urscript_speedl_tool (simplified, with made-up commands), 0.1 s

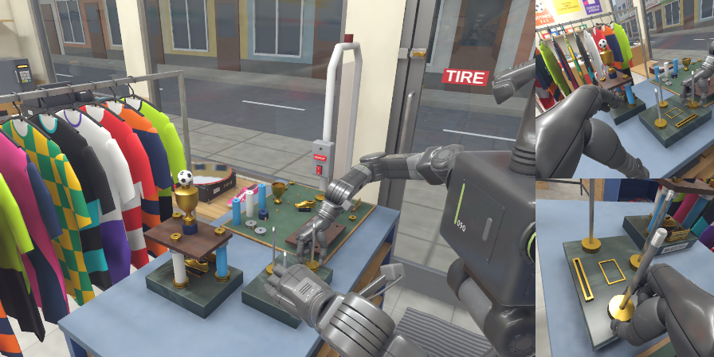R 130 647 855, 7 93 -37, -98 0 -20, 21, tips 15 23 124, 15 72 125, 7 45 62, -10 43 56, -22 41 51. L 72 468 520, 8 82 56, 66 38 -65, 96, tips 15 12 123, 21 -106 124, 4 -106 125, -13 -107 122, -28 -104 102. Base. Camera 1606, 0 40 91, 100 0 0

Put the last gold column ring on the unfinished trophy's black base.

right: speedl(in_tool([0.000, 0.000, 0.000, 0.00, 0.00, 0.00]), a=5)
right: rq_move(198)
right: set_thumb([0.010, -0.011, 0.000])
right: set_index([0.000, 0.022, 0.000])
right: set_middle([0.000, 0.000, 0.000])
right: set_ring([0.000, 0.000, 0.000])
right: set_little([0.000, 0.000, 0.000])
left: speedl(in_tool([0.000, 0.000, 0.000, 0.00, 0.00, 0.00]), a=5)
left: rq_move(0)
left: set_thumb([0.000, 0.000, 0.000])
left: set_index([0.000, 0.000, 0.000])
left: set_middle([0.000, 0.000, 0.000])
left: set_ring([0.000, 0.000, 0.000])
left: set_little([0.000, 0.000, 0.000])
set_base([0.000, 0.000, 0.00])
